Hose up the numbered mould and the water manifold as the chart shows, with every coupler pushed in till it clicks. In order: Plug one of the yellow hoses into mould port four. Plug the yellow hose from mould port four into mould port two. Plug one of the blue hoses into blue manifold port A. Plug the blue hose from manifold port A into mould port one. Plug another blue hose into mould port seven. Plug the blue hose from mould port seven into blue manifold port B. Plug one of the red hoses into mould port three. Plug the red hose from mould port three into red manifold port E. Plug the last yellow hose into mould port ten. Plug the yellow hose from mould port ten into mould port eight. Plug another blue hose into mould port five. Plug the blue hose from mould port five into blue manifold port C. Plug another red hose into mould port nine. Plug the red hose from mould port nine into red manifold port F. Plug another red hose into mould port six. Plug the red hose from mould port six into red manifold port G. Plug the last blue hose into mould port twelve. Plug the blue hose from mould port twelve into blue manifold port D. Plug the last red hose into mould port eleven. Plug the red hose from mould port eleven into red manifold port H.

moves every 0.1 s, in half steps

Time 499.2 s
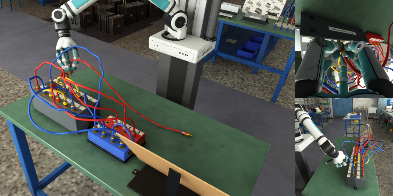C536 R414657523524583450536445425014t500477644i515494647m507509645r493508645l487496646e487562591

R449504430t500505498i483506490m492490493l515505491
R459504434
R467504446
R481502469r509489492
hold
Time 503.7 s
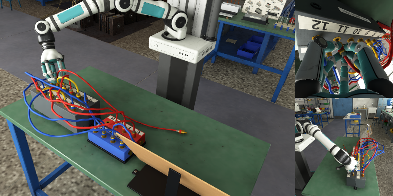C536 R403666508529580448533441426013t500477644i514495646m507508645r496509645l486502645e476586583

R508510506506502492500
R508510506509502489500
R508514506507502490500
R507514507
R508518509
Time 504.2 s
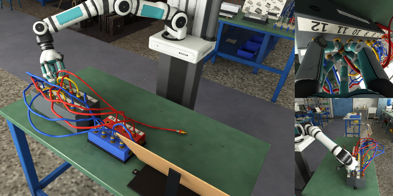C536 R404667508532582452531443424013t500477644i514495646m507508645r496509645l486502645e475591582

R508520509
R508518509
hold
hold
hold
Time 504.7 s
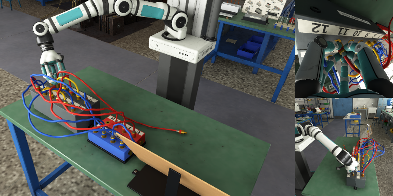C536 R404668508532582452531443424013t500478644i514495646m508508645r496509645l487502645e475591582

hold
hold
hold
R510516507t500512494i475509483m486483485r512480484l525501484
R510518507500504494500t500521487i464512469m479474472r519471470l536503471
R508520506t500522486i463513466m478473469r520469467l538503468
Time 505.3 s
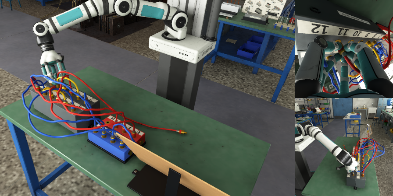C536 R404668508532582452530443424012t500479643i513495646m508507644r497509645l488503645e475591582

R508524506
R508526506500502494500i463513466r518470468
R508530506l536503469
R508534506
R508538506
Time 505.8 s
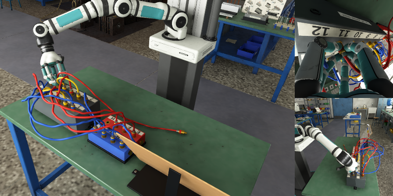C536 R404669508532582452530443423011t500479642i513496646m508507644r498509644l489503644e474593581

hold
R508530506500500494500
hold
R510530507
hold
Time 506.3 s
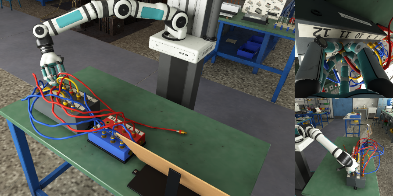C536 R403670508533582452530443423011t500479642i513496646m508507644r498509644l489503644e474595581

hold
hold
hold
hold
hold
R510524507
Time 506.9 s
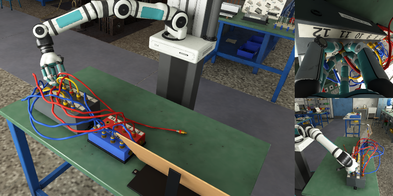C536 R403670508533582452530443423011t500479642i513496646m508507644r498509644l489503644e474595581

R510518507
R510514507
R510510507500502497500
R510508507
R510506507
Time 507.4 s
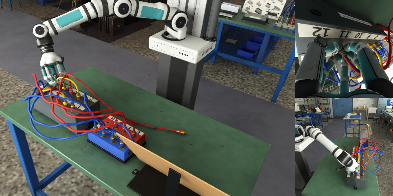C536 R404670508532582453530444423011t500479643i513495646m508506644r497509644l488503644e474593581

R510506507499502496500
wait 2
Rt500520489i466512471m480477474r516473473l532504473
Rt500511496i481507486m489490489r506486488l517501488
Rt500501502i502500498m501507500r494504500l496495500
Rt500497503i510498500m506513502r489510502l489493502
Rt500497503i511497501m507514503r489510502l488491502
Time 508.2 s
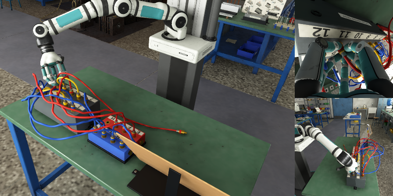C536 R404670509532582453530444423018t500478645i515495645m509511644r494513644l483503644e474592581

Ri510497502m506509503r492507503l489489503
Ri504499501r497503501l493485502
Rl495485502
Ri499500500l497486502
Rl498488502
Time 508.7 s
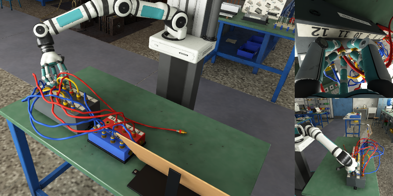C536 R404669508532582452530443423033t500475647i524492647m515520647r486519647l475494646e475592581

hold
R506498506t500496500i503499500m502503500r497503500l495489501
R506472509499502499500t500495500i504499500m503504500r497504500l494490500
R497454525494502503500t500495500i504499500m502503500
R485452554493502507500t500498500
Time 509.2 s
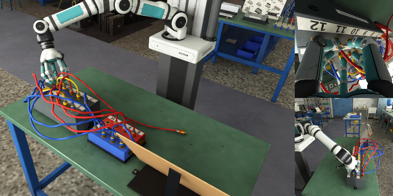C536 R404664510531582451531443424041t500470647i526491647m517523647r484522647l470486647e476587583

R488462573490502510500t500501499l498496500
R509476575491502511500l500497500
R526486575493502513500l501496500
R536492574493502513500l503498500
R547492574493500515500l503505500
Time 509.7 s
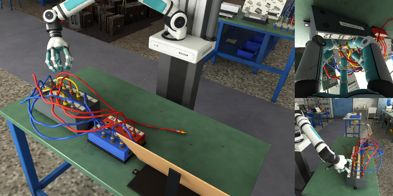C536 R406658528522580444536440429041t500471646i527491647m517523647r483523647l469484647e482567594

R560494579493500518500l503506499
R574498570493506515500
R591504540496518507500l502503500
R607510507497528500500
R619516471496536490500
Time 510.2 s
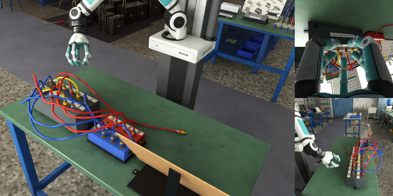C536 R426658540506578438534440428041t500471646i527491647m517523647r483523647l472491647e501546603

R625522442495544480500
R627526427493548473500
R627524427493548467500
R627524427496548462500
R624524427499548456500
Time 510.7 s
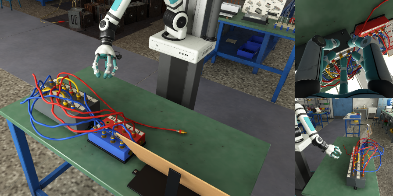C536 R460665522497575434484434426042t500471646i527491647m517523647r483523647l473491647e518538597

R623522425506548452500
R621520427511546451500
R603518439511538459500
R576514454510530468500
R561512463512524472500
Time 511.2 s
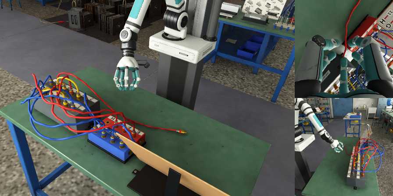C536 R489670504503581441434457438042t500471646i527491647m517523647r483523647l473491647e527537589

R557512464513524473500
R560510464515526475500
R558510466516526479500
R559510466519524479500
R557510464517526478500
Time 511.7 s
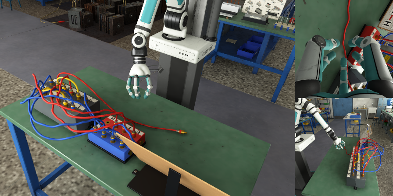C536 R505673494508588453415482451042t500471646i527491647m517523647r483523647l473491647e532538581

R557510467517526480500
R556510468520526483500
R557510467520526483500
R557510464520528483500
R560510464521530485500
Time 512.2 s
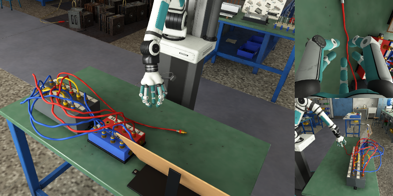C536 R521676484513593467404504473042t500471646i527491647m517523647r483523647l473491647e536542572

R561510463523530489500
R561510463521530490500
R561512463521530490500
R570514460524534490500
R584520449527540493500
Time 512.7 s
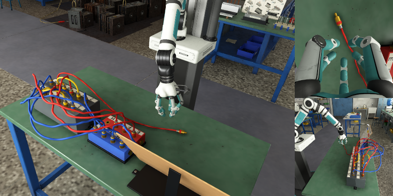C536 R538680473515598484401515503042t500471646i527491647m517523647r483523647l473491647e543550560

R584528449527540496500
R559542466520528497500
R530540485510516499500
R511522497
R503504503500502500500
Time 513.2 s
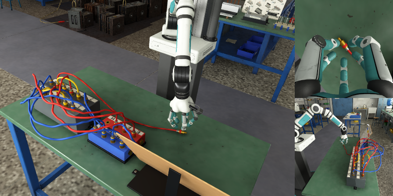C536 R552689465514599497405514527042t500471646i527491647m517523647r483523647l473491647e548561548

hold
hold
R497514506499496501500
R496528510499494501500
R496532510499496501500
